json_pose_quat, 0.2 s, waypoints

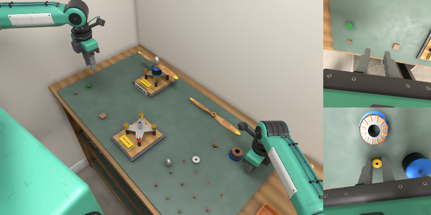R 618 -334 26, 0 0 -100, 99 -15 0, 19. L 520 357 216, 0 0 -100, -15 -99 0, 29. Base. Camera 109 -305 769, 54 40 -74, 61 -79 1
{"right": {"position": [0.618, -0.334, 0.026], "rotation": [0.001, -0.758, -0.652, 0.001], "gripper": 0.019}, "left": {"position": [0.520, 0.357, 0.216], "rotation": [0.001, -0.997, 0.078, -0.001], "gripper": 0.029}, "base": [0.000, 0.000, 0.000]}

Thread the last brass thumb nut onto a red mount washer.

{"right": {"position": [0.615, -0.327, 0.051], "rotation": [0.001, -0.683, -0.731, 0.001], "gripper": 0.000}}
